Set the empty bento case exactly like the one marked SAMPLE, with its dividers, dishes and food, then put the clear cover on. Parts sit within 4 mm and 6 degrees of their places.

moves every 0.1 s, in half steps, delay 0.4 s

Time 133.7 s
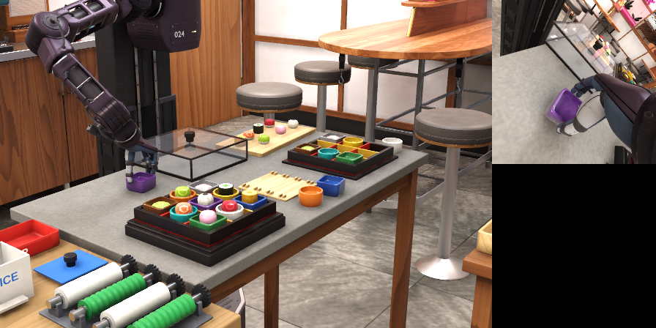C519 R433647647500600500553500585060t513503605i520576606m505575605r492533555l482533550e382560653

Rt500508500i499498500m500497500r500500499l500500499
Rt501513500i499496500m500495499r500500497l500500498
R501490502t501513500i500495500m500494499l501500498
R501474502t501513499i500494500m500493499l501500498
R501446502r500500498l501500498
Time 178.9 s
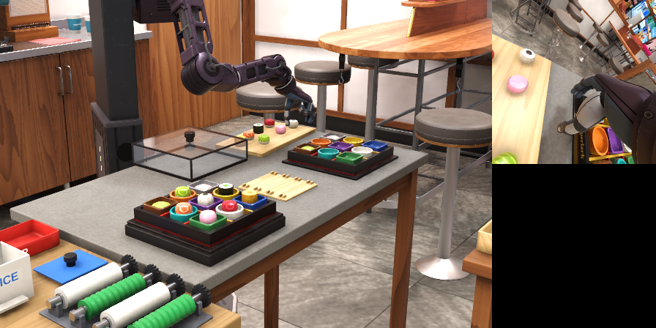C519 R536637741501600500586499550060t512503605i520575606m505576605r492534554l482533548e471590680

R490514519500494500500
R498508507
R500504503
hold
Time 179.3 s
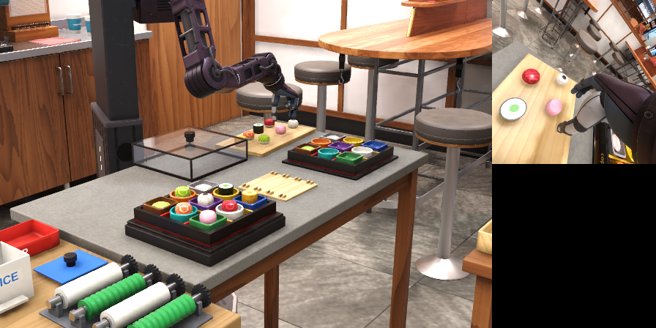C519 R527638758500600500575500567060t512503605i520575606m505576605r492534555l482533549e472594687

hold
R498514501t500505500i500496500m500495500
R498528501i500491500
R498536501i500497500m500495500
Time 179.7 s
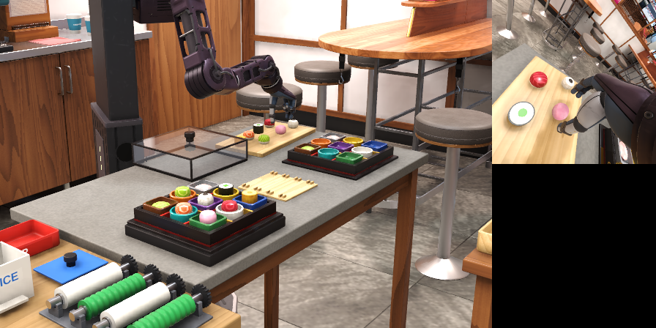C519 R526640760500600500573500569060t512503605i520575606m505576605r492533556l482533550e472595689

R498532501t500504500i500496500m500495500
R498520501t500504500m500496500
Rt500500499i500501500m500499500
Rt500505500i500498500m500497500r500500499l501500499
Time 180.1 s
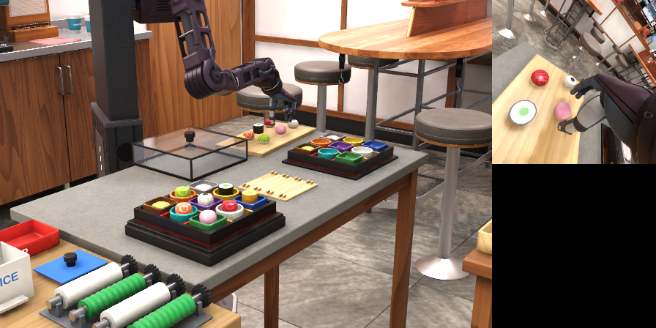C519 R526643760500600500573500569053t513506605i520571606m505572605r492533556l482533550e471595689

Rt500500501i500500499m500499500r500501500l501500500
Rt500505500i500497499m500497499l500500499
Rt500505500i500495500m500495500l500500501
Rm500495500l500500501
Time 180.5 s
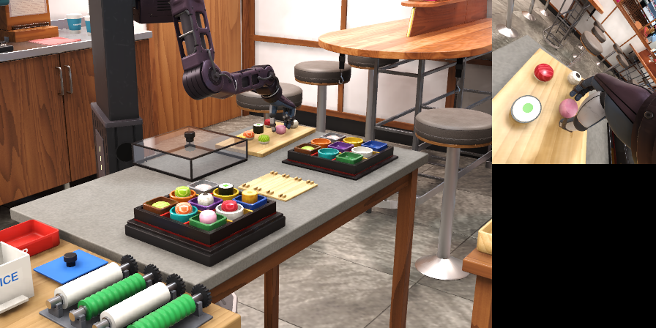C519 R526647760500600500573500569045t513510604i520568606m505568605r492533556l482533550e470596690

Rt500504500i500495500m500495500l500500501
Rt500504500i500495500m500495500l500500499
Rt500504500i500495500m500495500l500500499
Rt500499500i500495500m500501500
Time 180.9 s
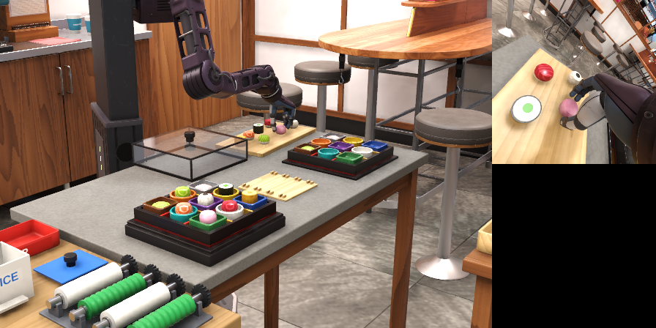C519 R526647760500600500573500569038t513514605i520565605m505564605r492534555l482533550e470596690

Rt500502500i500499500m500499500
Rt500507499i500499500m500497499r500500499l500500499
Rr500500497l500500498
Ri499497499m500496499
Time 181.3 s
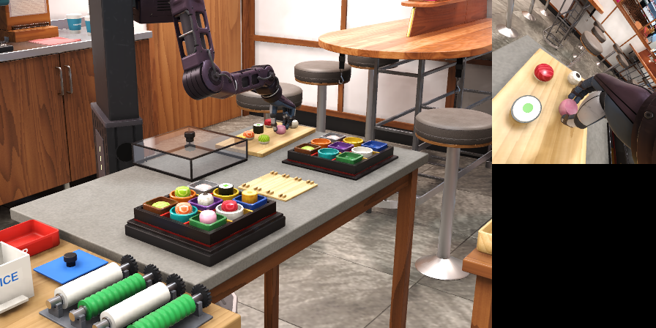C519 R526647760500600500573500569029t513517605i520559605m505559606r492534556l482533550e470596690

R501492502r500500498l501501498
R501478502r500500498
R502456496
R507432486
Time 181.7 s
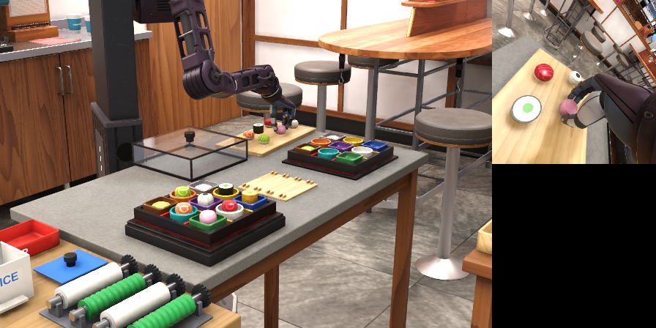C519 R526647760500600500573500569028t513518605i520559606m505559605r492534554l482533549e470596690

R521430460500502500500
R541452422
R554476395500504500500
R561492384500506500500
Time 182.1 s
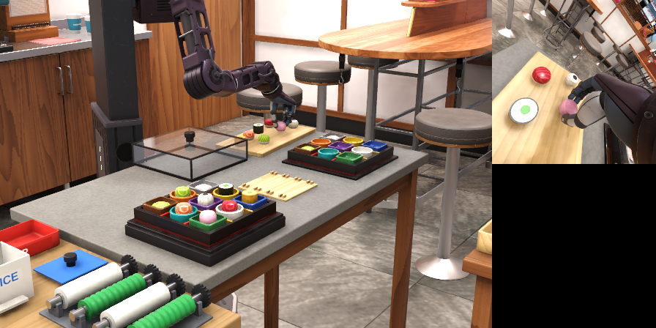C519 R526643760500600500573500569027t513518605i520558605m505558605r492534552l483534547e471595689

R561498384500506500500
R562500382500506500500
R561500381500506500500
R562498382
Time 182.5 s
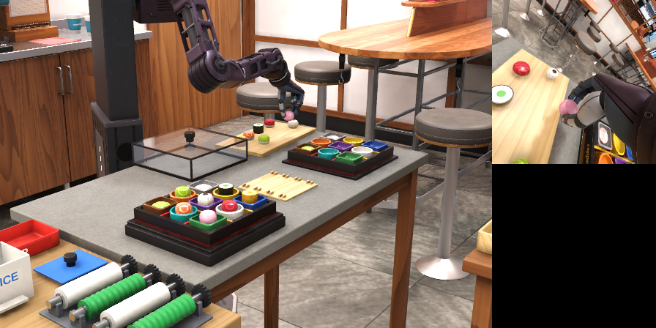C519 R533633746500600500574500568027t513519605i519558605m505558605r492534551l483534547e476587677

R562498382499504498500
R561500384499506498500e523450477
R559500385500506500500e521470490
R559498385500506500500e520490501
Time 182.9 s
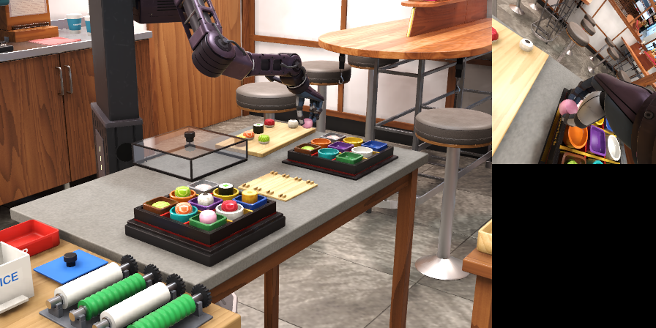C519 R545633723500600500576500565026t513519605i519558605m505558605r492534551l483534547e480573665

R554500395500506500500
R547502411
R534506436499502498500
R521510460
